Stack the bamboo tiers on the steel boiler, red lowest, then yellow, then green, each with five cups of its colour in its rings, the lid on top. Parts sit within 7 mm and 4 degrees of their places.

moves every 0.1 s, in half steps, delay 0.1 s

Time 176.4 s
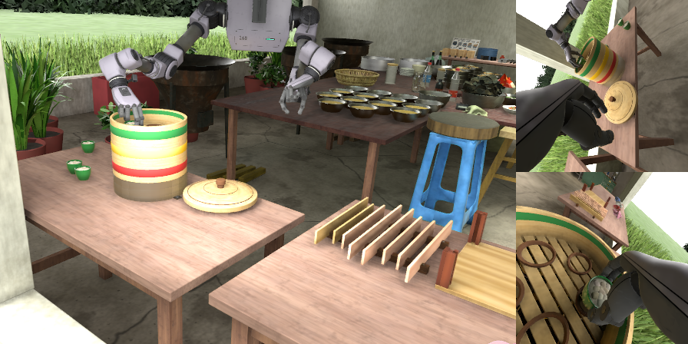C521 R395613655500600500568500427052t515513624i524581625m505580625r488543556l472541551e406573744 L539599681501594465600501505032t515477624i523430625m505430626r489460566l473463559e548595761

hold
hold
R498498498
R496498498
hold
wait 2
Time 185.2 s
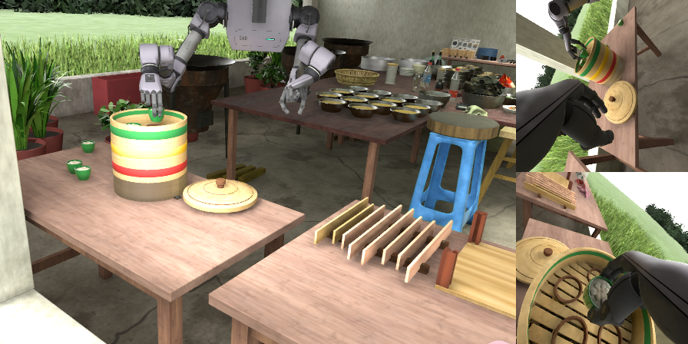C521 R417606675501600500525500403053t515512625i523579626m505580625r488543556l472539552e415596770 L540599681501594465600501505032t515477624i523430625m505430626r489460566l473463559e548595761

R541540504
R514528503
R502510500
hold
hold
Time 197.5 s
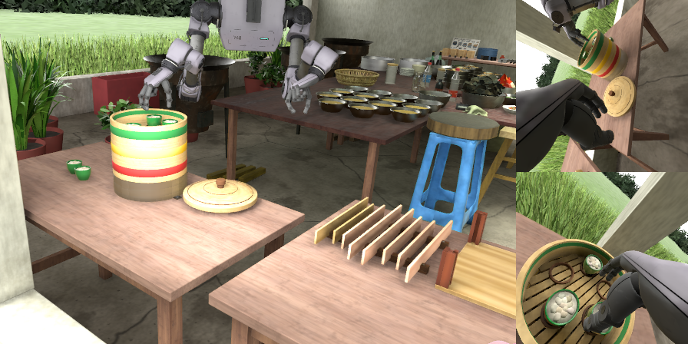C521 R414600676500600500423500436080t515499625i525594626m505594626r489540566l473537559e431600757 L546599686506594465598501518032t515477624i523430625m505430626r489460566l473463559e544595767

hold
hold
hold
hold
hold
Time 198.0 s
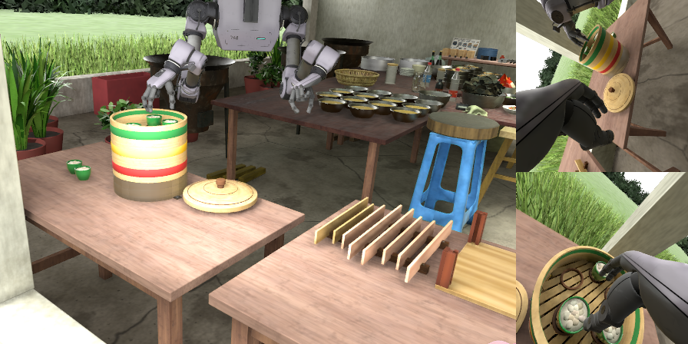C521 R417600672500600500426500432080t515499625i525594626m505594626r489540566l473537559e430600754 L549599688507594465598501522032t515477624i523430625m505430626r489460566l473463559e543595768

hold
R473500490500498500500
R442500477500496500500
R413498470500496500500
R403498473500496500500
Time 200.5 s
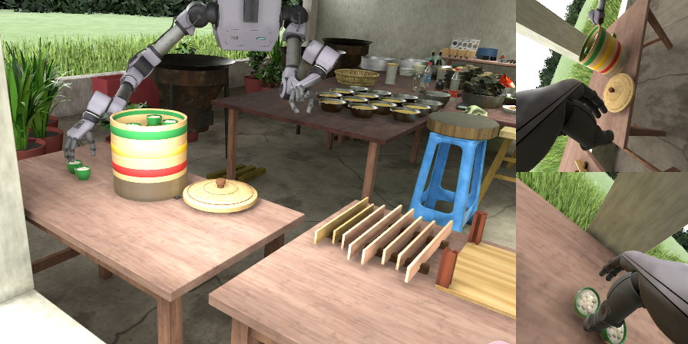C521 R336658682500600500439500421080t515499625i525594626m505594626r489540566l473537559e376582775 L549599688507594465598501522032t515477624i523430625m505430626r489460566l473463559e543595768

R498532502
hold
R500500500500498500500
hold
R500500498500500500500
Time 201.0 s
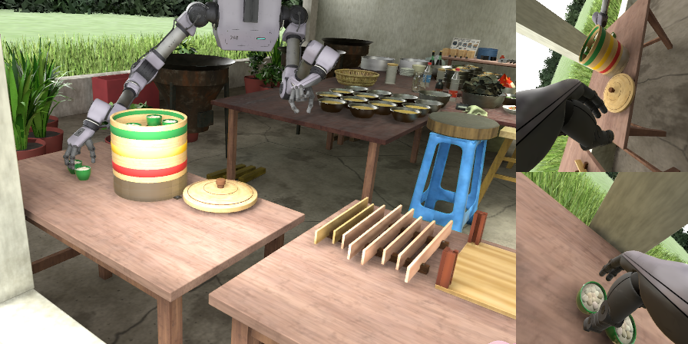C521 R336662683500600500440500420080t515499625i525594626m505594626r489540566l473537559e379585774 L549599688507594465598501522032t515477624i523430625m505430626r489460566l473463559e543595768

hold
R500500500
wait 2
R500500502
hold
R500500502
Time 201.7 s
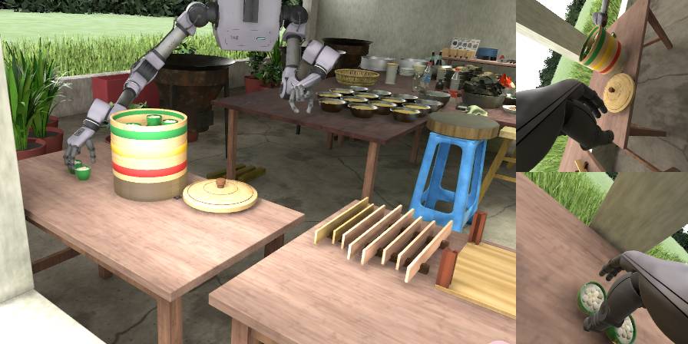C521 R336662683500600500439500420080t515499625i525594626m505594626r489540566l473537559e379585774 L549599688507594465598501522032t515477624i523430625m505430626r489460566l473463559e543595768

hold
hold
R500520498t500502500i500498500m500497500
R500538496t500506500i499494500m500494500
R502542498t500509500i499491500m500491500
R500530500t500510500i499490500m500490500
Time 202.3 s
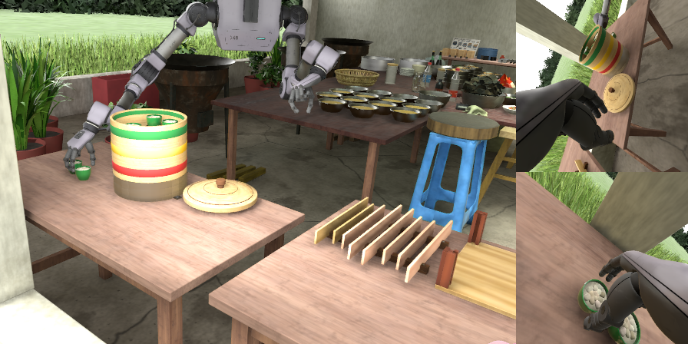C521 R336667682500600500439500420071t515503625i524590626m505590626r489540566l473537559e383587770 L549599688507594465598501522032t515477624i523430625m505430626r489460566l473463559e543595768

R498514500t500510500i499490500m500489500
R500504500t500510500i499491500m500495500
Rt500498500i500501500m500495500
Rt500502499i500499499m500498499
R500494500t501510499i500495499m500495498r500500498l500501498
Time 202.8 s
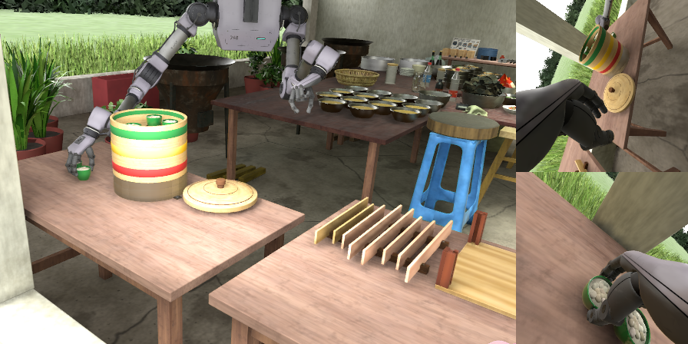C521 R336670682500600500439500420056t515510625i524581626m505580626r489540566l473537559e384588768 L549599688507594465598501522032t515477624i523430625m505430626r489460566l473463559e543595768

R500484500t501518498i499491499m500493498r500500497l500500497
R500460496r500500497
R503436490t501518498i499490499m500490498r500500497l500500498
R507412483r500500497l500500498
R512400477r500500497l500500498
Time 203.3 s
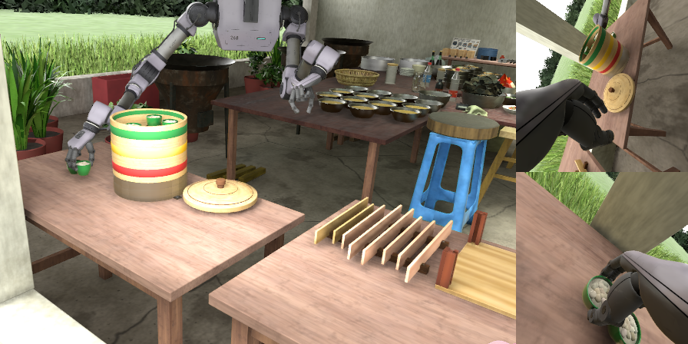C521 R337660681500600500439500421052t515512624i523580625m505578625r489540562l473538556e377583774 L549599688507594466598501522032t515477624i523430625m505430626r489460566l473463559e543595768

R514392473500498500500t502519498r500501497l500500498
R515392470
R519398468500498498500r500501497l500501498
R527400461500496498500
R534408455
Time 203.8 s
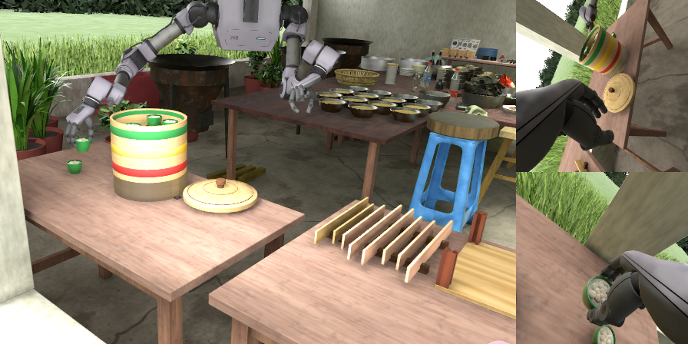C521 R341633674500600500440500420052t515512624i523580625m505578625r488541557l473538553e365569774 L549599688507594466598501522032t515477624i523430625m505430626r489460566l473463559e543595768

R542414450500496500500r500501499l500501499
R550412451500494500500
R551412459500494500500
R551408467500494500500r500501500l500501499
R556410477500494500500
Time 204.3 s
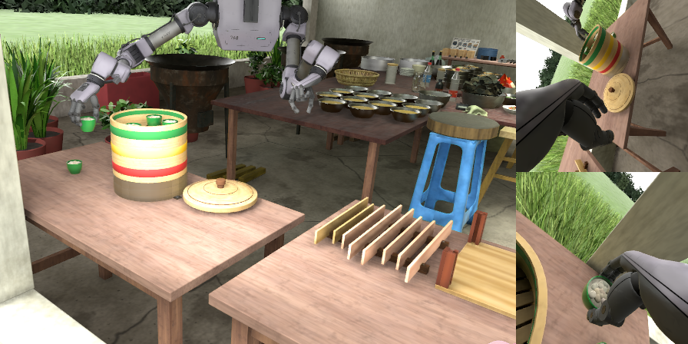C521 R353610662500600500444500417052t515512624i523580625m505578625r488543556l472539552e366567765 L549599688507594465598501522032t515477624i523430625m505430626r489460566l473463559e543595768

R569420490500492500500
R581438507500492500500
R589468528502492498500
R593492546502492498500
R586514558502492500500
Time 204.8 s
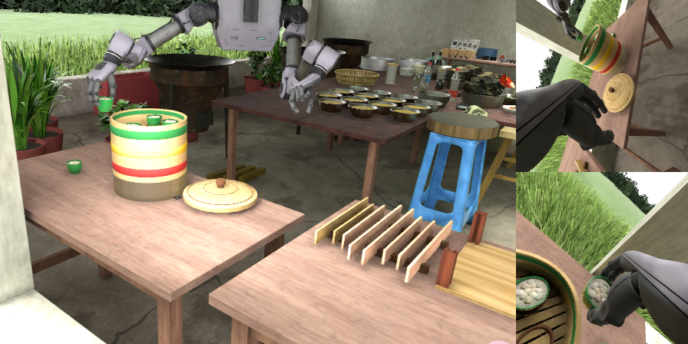C521 R373594664500600500450500414052t515512624i523580625m505578625r488543556l472540551e367567764 L549599688507594465598501522032t515477624i523430625m505430626r489460566l473463559e543595768

R574532562500494500500
R553560549500496498500
R531580533502496498500
R516578517
R507560505
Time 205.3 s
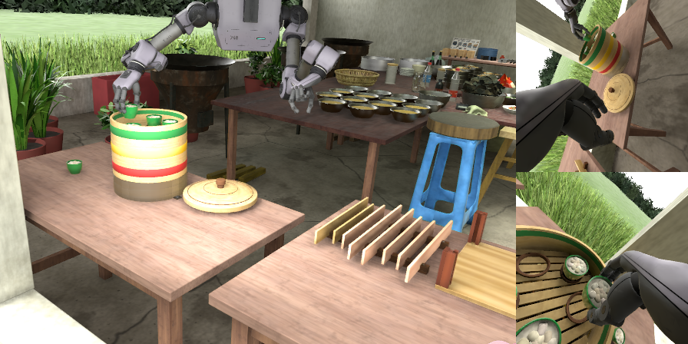C521 R388607676500600500454500411052t515512624i523580625m505578625r488543556l472540551e372578774 L549599688507594466598501522032t515477624i523430625m505430626r489460566l473463559e543595768

R502534502
hold
hold
hold
hold
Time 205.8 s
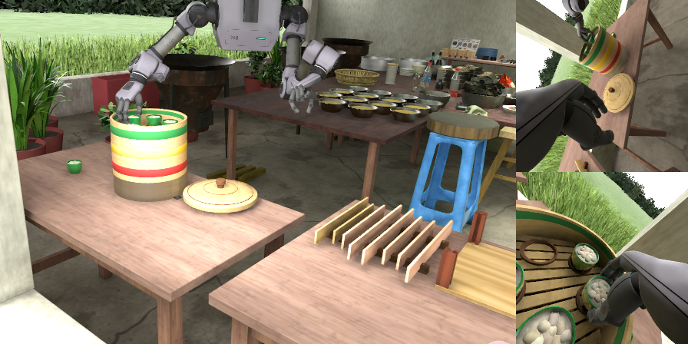C521 R388613676500600500454500411052t515512624i523580625m505578625r488543556l472540551e375582776 L549599688507594465598501522032t515477624i523430625m505430626r489460566l473463559e543595768

hold
R498508498t500509499i500495499m500496499
R496514498t500501500i500499500m500499500
R498510498t500499500i500501500m500501500
hold
Rt501500500i500501500m500501500
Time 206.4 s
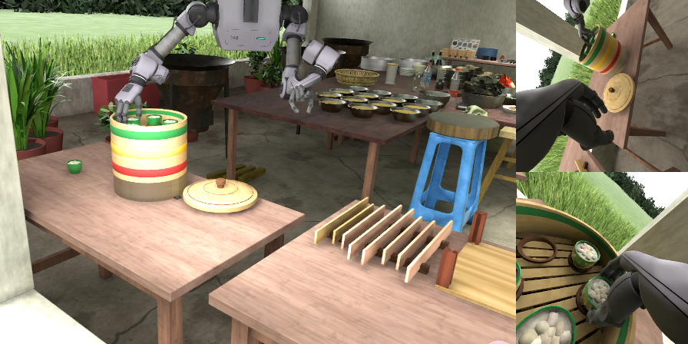C521 R388615676500600500454500411056t515509624i524581625m505579625r488543556l472540551e376583776 L549599688507594466598501522032t515477624i523430625m505430626r489460566l473463559e543595768

Rt500499500i500501500m500501500
R500492500t500496500i500505500m500505500
R500480500t500493500i501508500m500509500r500498504l500499504
R498458498t500491500i501510500m500512500r500499505
R489438495500502500500t500493500i501508500m500510500r500499505l500499505
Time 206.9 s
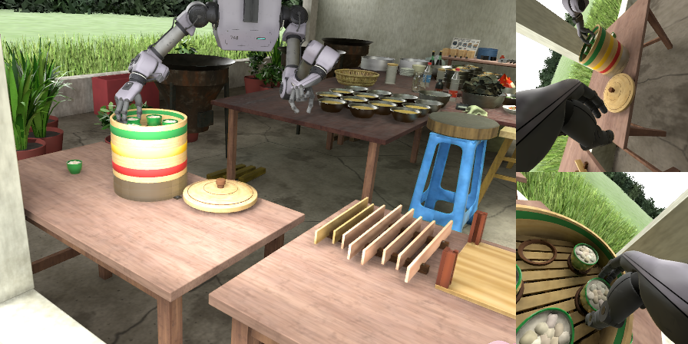C521 R388612676500600500454500411068t515504625i524588625m505587625r488542558l472539553e375582775 L549599688507594465598501522032t515477624i523430625m505430626r489460566l473463559e543595768

R464432481500504500500r500499505l500499504
R433444468500508500500t500499500i500502500r500499505l500499504
R410466462500510500500r500499504
R398488465500512500500
R398512477500512500500
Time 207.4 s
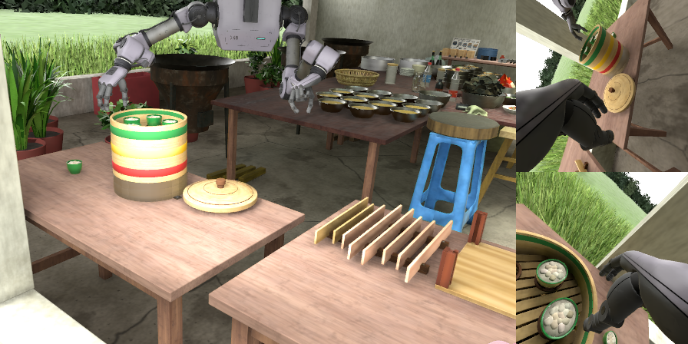C521 R370599668500600500448500415081t515499625i525594625m505595625r489540566l473538559e360558769 L548599688507594465598501522032t515477624i523430625m505430626r489460566l473463559e543595768

R398532487498514500500
R410560500498512500500
R425580511500510500500
R434592520500510502500
R438592528498510502500
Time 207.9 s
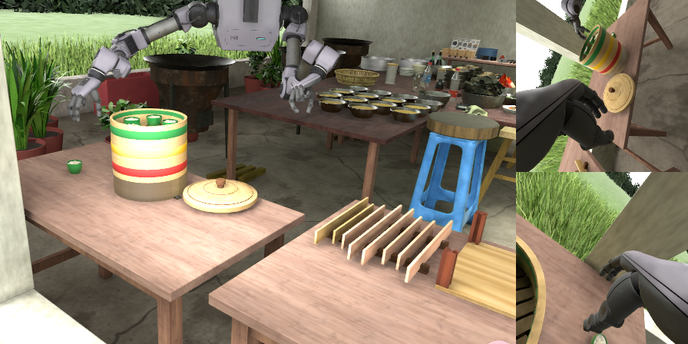C521 R347615669501600500439501421081t515499625i525594625m505595625r489540566l473538559e360560771 L549599688507594465598501522032t515477624i523430625m505430626r489460566l473463559e543595768

R439594536500510502500
R440592544500510500500
R446588549500510500500
R449586557498510502500
R453586562498510502500
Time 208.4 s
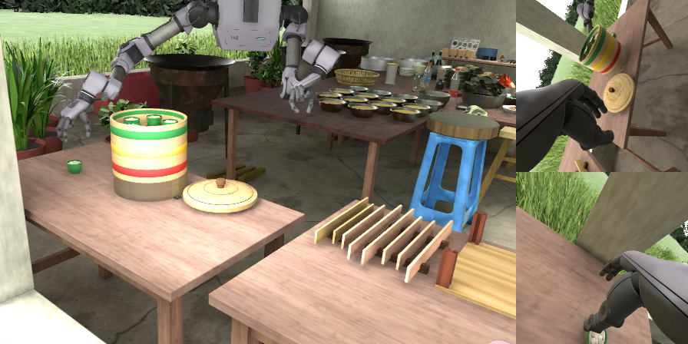C521 R333636679500600500433500426081t515499625i525594625m505595625r489540566l473538559e363567776 L549599688507594465598501522032t515477624i523430625m505430626r489460566l473463559e543595768

R458580566500510500500
R462576566500510500500
R465572561500508500500
R476566548
R487550529500502502500
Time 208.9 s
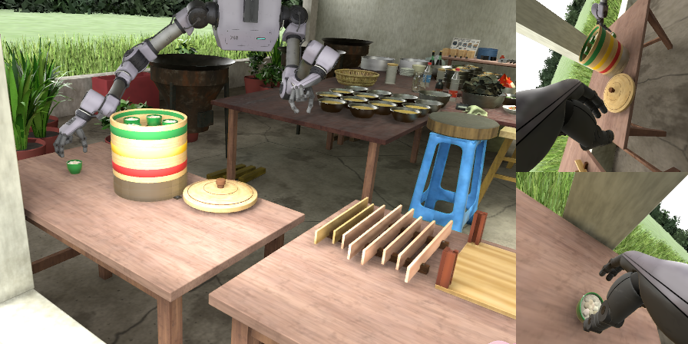C521 R322658697501600500427500432081t515499625i525594625m505595625r489540566l473538559e368576783 L549599688507594466598501522032t515477624i523430625m505430626r489460566l473463559e543595768

R493530513500502502500
R498512504
hold
hold
R500520500t500503500i500496500m500496500
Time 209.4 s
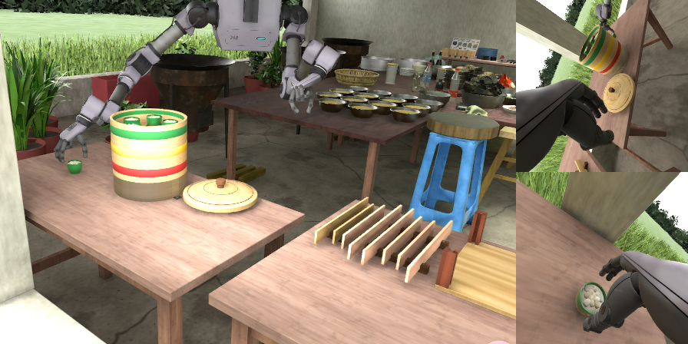C521 R322662698500600500426500432081t515499625i525594625m505595625r489540566l473538559e371578783 L549599688507594465598501522032t515477624i523430625m505430626r489460566l473463559e543595768

R500538500t500506500i499493500m500493500
R504542500t500509500i499490500m500490500
R502530500t500510500i499490500m500490500
R500514500t500511500i499490500m500490500
Rt500510500i500495500m500495500
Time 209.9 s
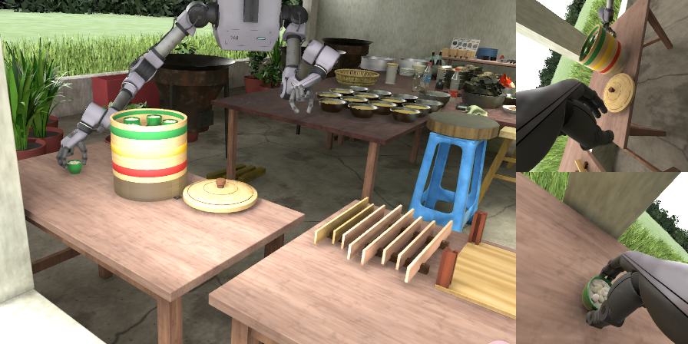C521 R322670698500600500426500432058t515510625i524582625m505583625r489540566l473538559e376584778 L549599688507594465598501522032t515477624i523430625m505430626r489460566l473463559e543595768

Rt500498500i500501500m500495500
Rt501504500i500497500m500498500r500500499
R500494500t501511499i499493500m500495499r500500497l500500498
R500482498t501519498i499491499m500493498
R505460489r500500497l500500498
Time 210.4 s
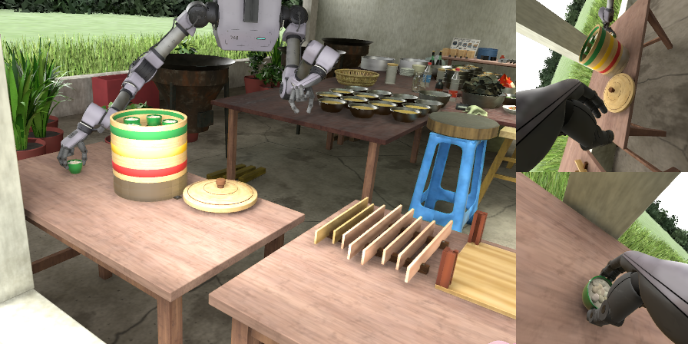C521 R322669698500600500426500432053t515511625i523580626m505579626r489540564l473538558e377584778 L549599688507594465598501522032t515477624i523430625m505430626r489460566l473463559e543595768

R514438481t501519498i499490499m500491498r500500497l500500498
R527420467l500500498
R540412456r500500497l500500498
R546410452l500500498
R548408451r500501497l500501498
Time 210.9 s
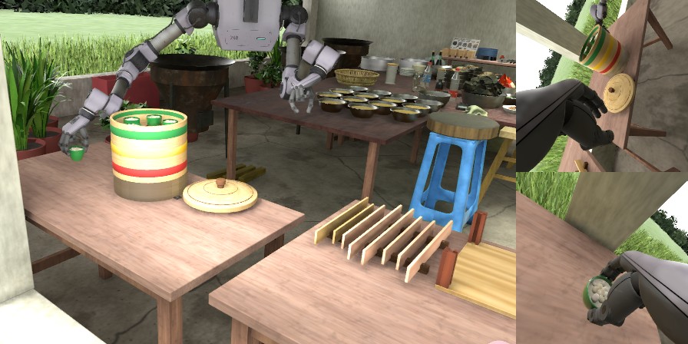C521 R330649689499600500426499432052t515512625i523580626m505579625r489540559l473538555e366572782 L549599688507594465598501522032t515477624i523430625m505430626r489460566l473463559e543595768

R548406453
R548410455r500501498l500501498
R548410457
R550408457
R551408461r500501499l500501499
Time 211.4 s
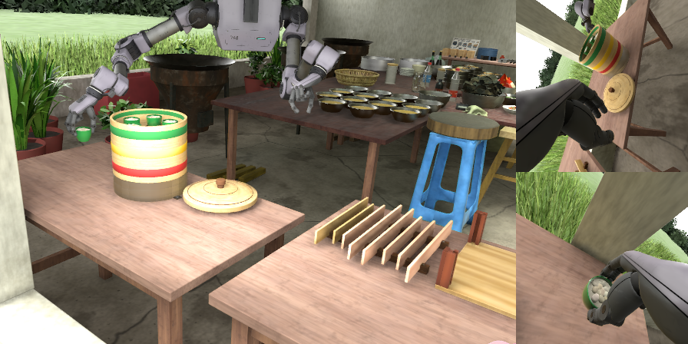C521 R342626679499600500426499432052t515512625i523580626m505579625r488542557l472539552e360563778 L549599688507594465598501522032t515477624i523430625m505430626r489460566l473463559e543595768

R553408463
R555404463
R555408465
R563414462
R571428461
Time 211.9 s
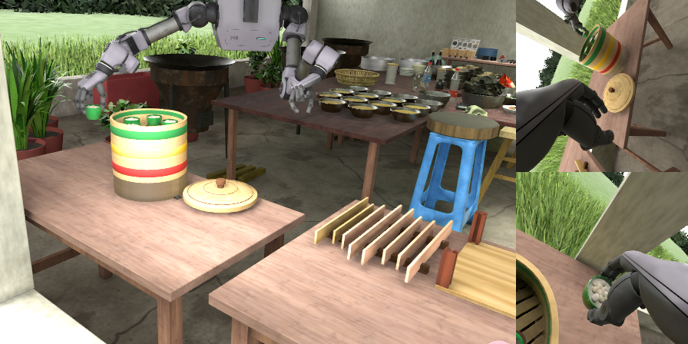C521 R358600668500600500426499432052t515512625i523580626m505579625r488543556l472540551e363562767 L548599688507594465598501522032t515477624i523430625m505430626r489460566l473463559e543595768

R589456460
R599482459
R609498462
R613504466
R612510472
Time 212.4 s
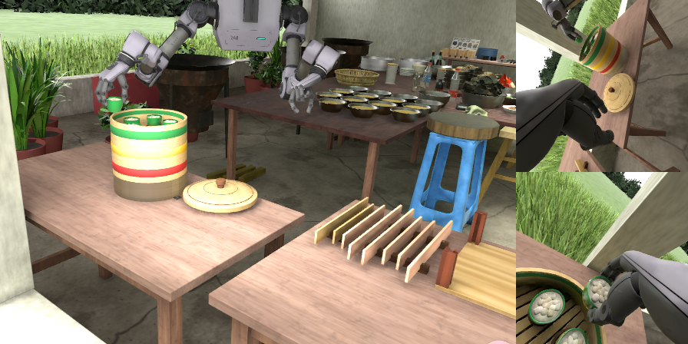C521 R384594658500600500426500432052t515512625i523580626m505579625r488543556l472540551e396585747 L549599688507594465597500522032t515477624i523430625m505430626r489460566l473463559e543595768

R610516478
R611522484
R607530488
R588548494
R568566498
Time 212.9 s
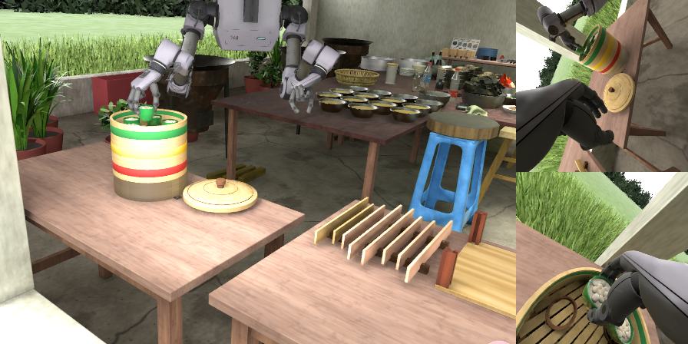C521 R411601654500600500426500432052t515512625i523580626m505579625r488543556l472540551e427593742 L549599688507594465598500522032t515477624i523430625m505430626r489460566l473463559e543595768

R540570500
R518556500
R504534500
hold
hold
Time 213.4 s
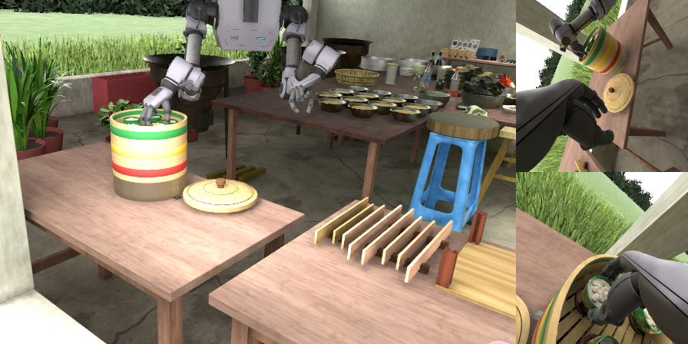C521 R417613654500600500426500432052t515512625i523580626m505579625r488543556l472540551e433596746 L549599688507594466598501522032t515477624i523430625m505430626r489460566l473463559e543595768

hold
Rt503519497
R500502500t502514498i499492499m500493499
R500508500t500505500i500497500m500498500
R500514500t499500500i500501500m500501500
R500510500t499500500
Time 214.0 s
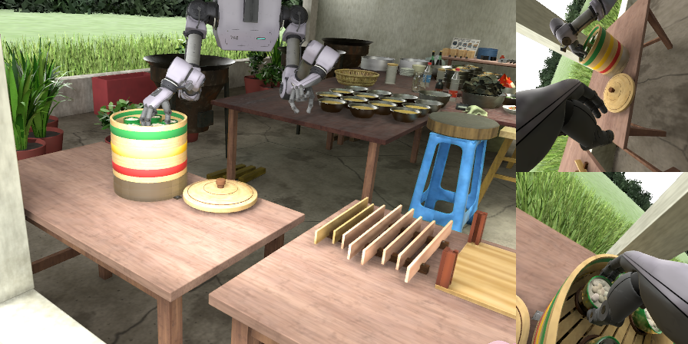C521 R417614654500600500426500432054t515511625i523580626m505579626r488543556l472540551e433597747 L549599688507594465598501522032t515477624i523430625m505430626r489460566l473463559e543595768

Rt500499500i500501500m500501500
Ri500501500m500501500
Rt500499500i500501500m500501500
R500492500i500501500
R500482500
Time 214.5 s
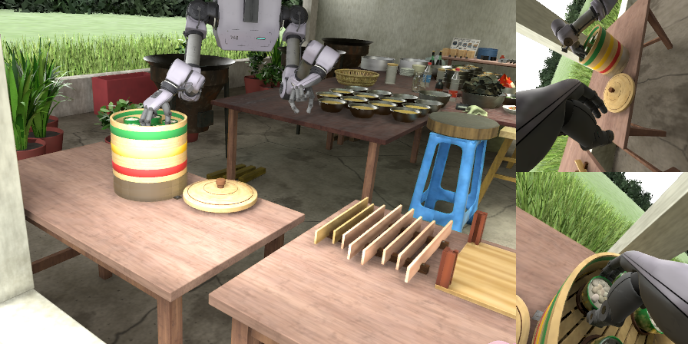C521 R417615654500600500426500432058t515509625i524582626m505581626r488543556l472540551e433597747 L549599688507594465598501522032t515477624i523430625m505430626r489460566l473463559e543595768

R502460498t500501500i500501500m500502500r500499503l500499502
R508442497500496500500r500499505l500499504
R534434497500486500500r500499505l500499504
R560444497500474500500r500499505l500499504
R578464495500468500500t500501500r500499504l500499504
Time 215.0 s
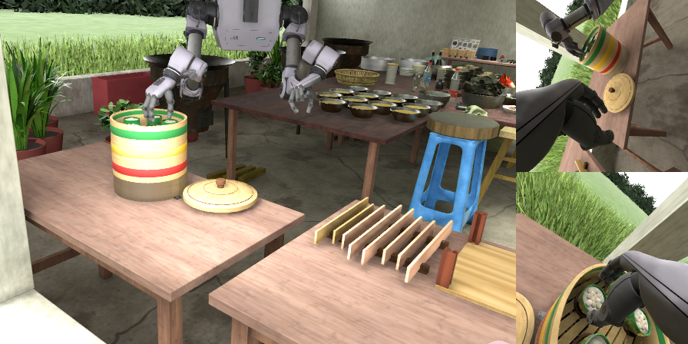C521 R424601653500600499434500425058t515510625i524583626m505583626r489541562l473539556e438594743 L548599688507594465598501522032t515477624i523430625m505430626r489460566l473463559e543595768

R582486495502466500500r500499504l500499503
R586502494502462500500
R584516494500464498500
R584542494500464498500l500500501
R578566495500466498500
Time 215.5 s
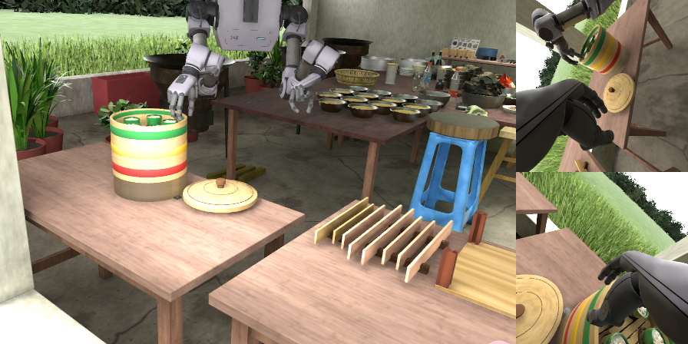C521 R446603652500600500461500408058t515510625i524583626m505583626r489540566l473538559e452594745 L549599688507594465598501522032t515477624i523430625m505430626r489460566l473463559e543595768

R568580496500470500500
R562588496500474500500
R556592497500476498500
R552592497498478498500
R552596497498478500500
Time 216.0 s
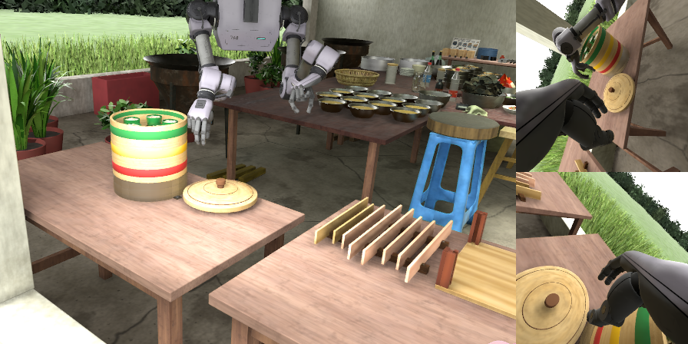C521 R462626651500600501485501401058t515510625i524583626m505583626r489540566l473538560e458596753 L549599688507594465598501522032t515477624i523430625m505430626r489460566l473463559e543595768

R552594497500478500500
R548590496500480498500
R542584496498482498500
R530574499498486498500
R520556500500490500500
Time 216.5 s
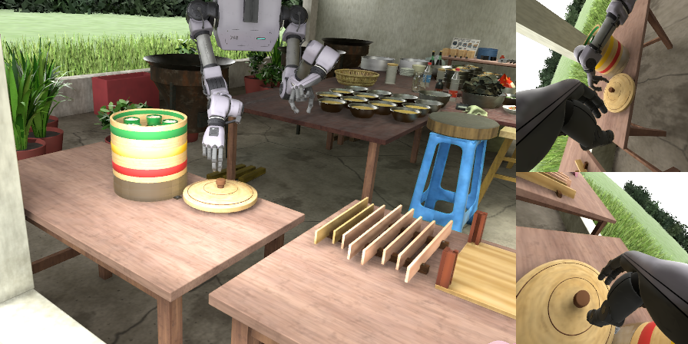C521 R473647650500600500501500400058t515510625i524583626m505583626r489540566l473538560e460596754 L549599688507594465598501522032t515477624i523430625m505430626r489460566l473463559e543595768

R508530499500496500500
R502510498
hold
hold
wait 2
R500520500t500503500i500497500m500496500
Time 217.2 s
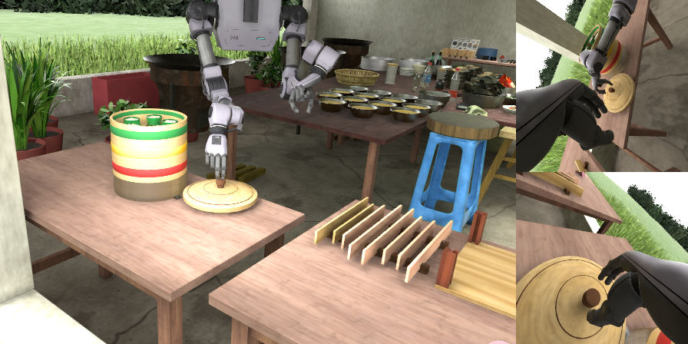C521 R475653650500600500504500400058t515510625i524583626m505583626r489540566l473538560e460596753 L549599688507594465598501522032t515477624i523430625m505430626r489460566l473463559e543595768

R500540500t500505500i500496500m500495500
R500542500i500496500m500495500
R500528498498500500500t500504500i500495500m500495500
R500514498t500504500i500495500m500494500
Rt500504500i499494500m500494500
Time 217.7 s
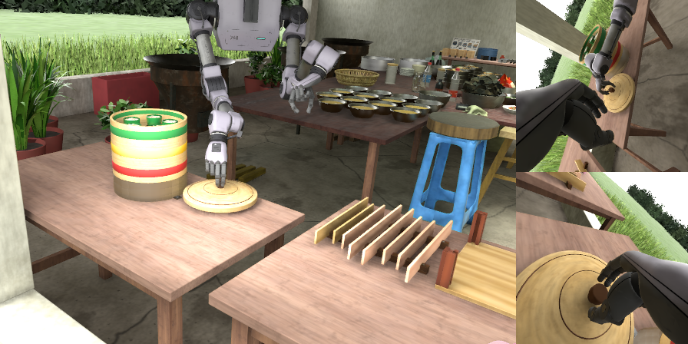C521 R475660650500600500504500400046t515516625i523577626m505576626r489540566l473538560e460595752 L549599688507594465598501522032t515477624i523430625m505430626r489460566l473463559e543595768

Rt500504500i499494500m500494500
Rt500504500i499494500m500494500
Rt500505500i499494500m500494500
Rt500505500i499494500m500494500
Rt500505500i500499500m500499500
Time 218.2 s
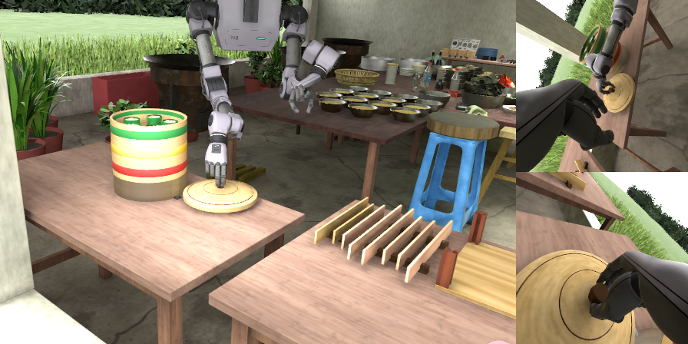C521 R475661649500600500504500400032t515521625i522569626m505568626r489540566l473538560e460595752 L549599688507594465598501522032t515477624i523430625m505430626r489460566l473463559e543595768

Rt501507498i500495498m500496498
Rt502519495i499488497m500490496r500500498l500500498
Rt503530489i499482494m500484493r500500497
Rt503533488i498481494m500483493r500500497l500500497
Rt503534488i498481494m500483493r500500497
Rr500500497l500500498
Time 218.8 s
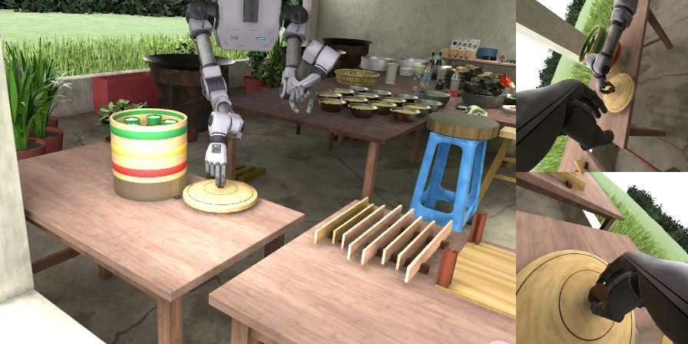C521 R475661650500600500504500400027t515525624i522567626m505566625r489540563l473538557e459595752 L549599688507594465598501522032t515477624i523430625m505430626r489460566l473463559e543595768

R500494500500498500500r500500497l500500498
R500482500t504534487r500501497l500500498
R500456498
R500428496500500500500r500501498l500501498
R502402496
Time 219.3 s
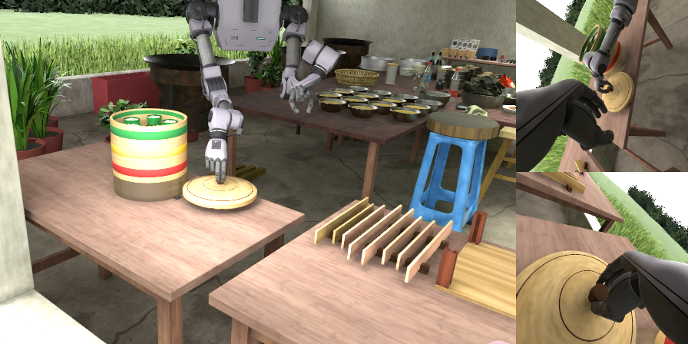C521 R475653650500600500505500400027t514524624i522567626m505566626r488541558l473538554e460596753 L549599688507594466598501522032t515477624i523430625m505430626r489460566l473463559e543595768

R502388498
R500382498r500501499l500501498
R500382498
R500378498
R502384498
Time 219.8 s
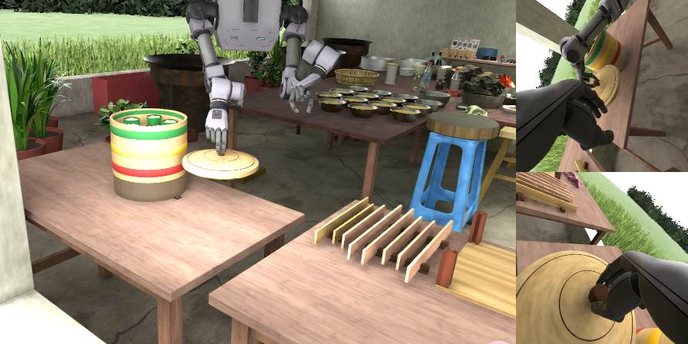C521 R475626650500600500505500400027t514525624i522567626m505566626r488542556l472540551e463594753 L549599688507594466598501522032t515477624i523430625m505430626r489460566l473463559e543595768

R500384498
R500382498
R500382498
R494386501
R467406507500498500500
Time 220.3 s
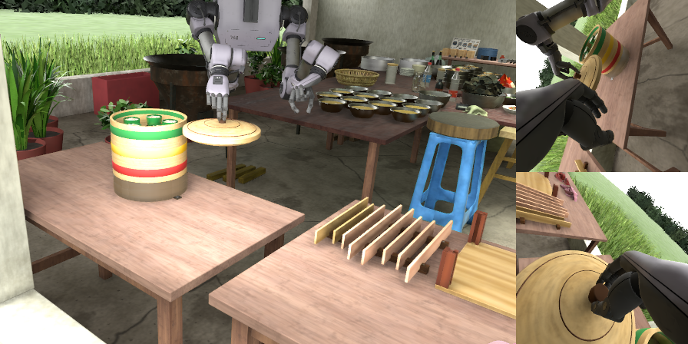C521 R475596650500600500505500400027t514525624i522567626m505566626r488542556l472540551e469588745 L549599688507594465598501522032t515477624i523430625m505430626r489460566l473463559e543595768

R435430516500496500500t506533487m500483492r500501499l500501500
R408462524502494500500
R394484530502492500500
R390494530500492500500
R390496530500492500500
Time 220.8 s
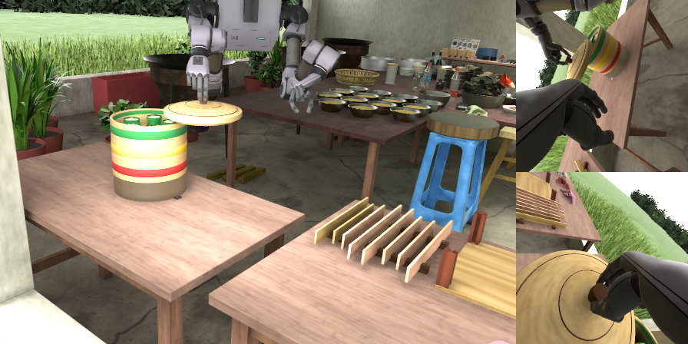C521 R455584656501600500510500400026t515525624i522567626m505565625r488543555l472540551e455588739 L549599688507594465598501522032t515477624i523430625m505430626r489460566l473463559e543595768

R390496530500492500500
R388496530500492500500
R388496530500492500500
R388496530500492500500
R398498527500494500500
